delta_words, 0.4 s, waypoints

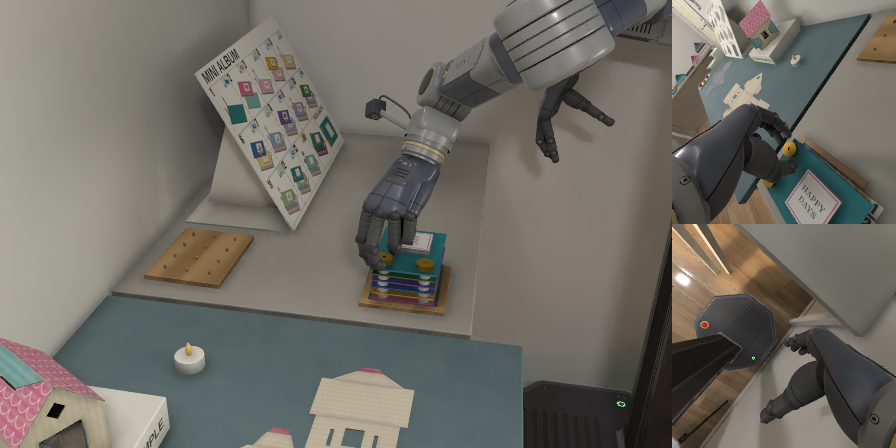R 463 523 1350, 62 76 -18, -76 64 9, 96, tips 15 -12 123, 21 106 124, 4 106 125, -13 107 122, -28 104 102. L 68 525 920, -1 100 -1, 62 2 79, 30, tips 15 -24 125, 24 -70 125, 6 -69 125, -10 -40 66, -21 -39 60. Base. Camera 1401, 0 46 89, 100 0 0

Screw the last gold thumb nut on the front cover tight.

R right 0 tipaway 0 L left 3 away 2 ccw 39 close 1t500500500i500500500m500501500r500500499l500500500 B500500500
